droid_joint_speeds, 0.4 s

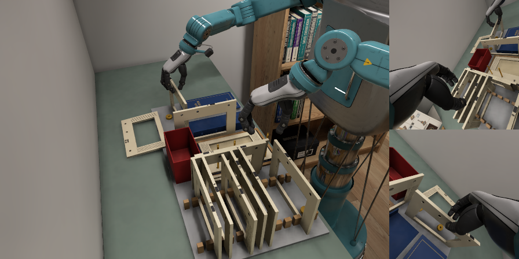R joints 59 42 -56 90 43 -68 37, 587 -247 161, 0 0 -100, 100 7 0, 15, tips 15 32 124, 24 62 126, 6 62 125. L joints 99 62 -85 115 78 -65 31, 482 229 311, 0 0 -100, -90 43 0, 45, tips 15 -17 125, 24 -77 126, 7 -77 126. Torso joints 399. Base. Camera 756 698 748, -18 -75 -64, -96 28 -5

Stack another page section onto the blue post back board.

[-0.02, -0.01, 0.00, -0.02, -0.02, 0.03, 0.00, 1.00, 0.000, 0.011, 0.000, 0.000, -0.017, 0.000, 0.000, -0.012, 0.000, 0.00, 0.00, 0.00, 0.00, 0.00, 0.00, 0.00, 0.53, 0.000, 0.000, 0.000, 0.000, 0.000, 0.000, 0.000, 0.000, 0.000, 0.000, 0.000, 0.000, 0.000]
